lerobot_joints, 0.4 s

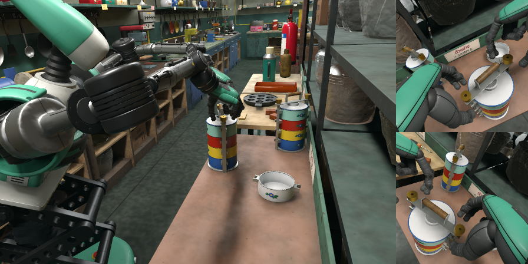R joints 136 33 -100 104 79 -58 78, 604 26 209, -3 31 -95, 99 11 1, 49, tips 15 15 124, 24 79 125, 6 79 125, -10 40 64, -22 39 58. L joints -34 123 64 99 116 -49 15, 619 158 209, -13 -28 -95, -90 44 0, 49, tips 16 -15 124, 24 -79 126, 6 -79 125, -10 -40 65, -22 -39 58. Torso joints 66. Base. Camera 433 -803 507, 10 92 -38, 99 -13 -6
{"right_j1.pos": 135.7, "right_j2.pos": 33.3, "right_j3.pos": -100.5, "right_j4.pos": 104.4, "right_j5.pos": 78.6, "right_j6.pos": -57.7, "right_j7.pos": 78.2, "right_grip.pos": 51, "right_thumb_x.pos": 14.6, "right_thumb_y.pos": 15.2, "right_thumb_z.pos": 124.1, "right_index_x.pos": 23.7, "right_index_y.pos": 79.0, "right_index_z.pos": 125.4, "right_middle_x.pos": 6.2, "right_middle_y.pos": 78.7, "right_middle_z.pos": 125.5, "right_ring_x.pos": -10.1, "right_ring_y.pos": 40.1, "right_ring_z.pos": 63.7, "right_little_x.pos": -21.6, "right_little_y.pos": 39.1, "right_little_z.pos": 58.3, "left_j1.pos": -34.0, "left_j2.pos": 123.2, "left_j3.pos": 63.6, "left_j4.pos": 99.3, "left_j5.pos": 115.7, "left_j6.pos": -49.2, "left_j7.pos": 15.3, "left_grip.pos": 51, "left_thumb_x.pos": 15.8, "left_thumb_y.pos": -14.6, "left_thumb_z.pos": 124.3, "left_index_x.pos": 24.0, "left_index_y.pos": -79.0, "left_index_z.pos": 125.5, "left_middle_x.pos": 6.1, "left_middle_y.pos": -78.6, "left_middle_z.pos": 125.5, "left_ring_x.pos": -10.1, "left_ring_y.pos": -40.1, "left_ring_z.pos": 65.0, "left_little_x.pos": -21.7, "left_little_y.pos": -39.1, "left_little_z.pos": 58.4, "t1.pos": 66.0, "forward.pos": 0.0, "left.pos": 0.0, "turn_left.pos": 0.0}

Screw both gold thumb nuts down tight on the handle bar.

{"right_j1.pos": 136.1, "right_j2.pos": 33.2, "right_j3.pos": -99.9, "right_j4.pos": 103.9, "right_j5.pos": 79.5, "right_j6.pos": -58.2, "right_j7.pos": 77.5, "right_grip.pos": 51, "right_thumb_x.pos": 14.8, "right_thumb_y.pos": 15.0, "right_thumb_z.pos": 124.0, "right_index_x.pos": 23.8, "right_index_y.pos": 79.0, "right_index_z.pos": 125.4, "right_middle_x.pos": 6.3, "right_middle_y.pos": 79.0, "right_middle_z.pos": 125.5, "right_ring_x.pos": -10.0, "right_ring_y.pos": 40.1, "right_ring_z.pos": 66.0, "right_little_x.pos": -21.1, "right_little_y.pos": 38.8, "right_little_z.pos": 59.3, "left_j1.pos": -33.4, "left_j2.pos": 123.5, "left_j3.pos": 64.0, "left_j4.pos": 98.8, "left_j5.pos": 116.2, "left_j6.pos": -50.0, "left_j7.pos": 15.2, "left_grip.pos": 51, "left_thumb_x.pos": 14.9, "left_thumb_y.pos": -14.9, "left_thumb_z.pos": 124.3, "left_index_x.pos": 24.0, "left_index_y.pos": -78.8, "left_index_z.pos": 125.5, "left_middle_x.pos": 5.5, "left_middle_y.pos": -78.7, "left_middle_z.pos": 125.5, "left_ring_x.pos": -10.1, "left_ring_y.pos": -40.1, "left_ring_z.pos": 66.0, "left_little_x.pos": -21.4, "left_little_y.pos": -39.3, "left_little_z.pos": 59.7, "t1.pos": 66.0, "forward.pos": 0.0, "left.pos": 0.1, "turn_left.pos": 0.0}
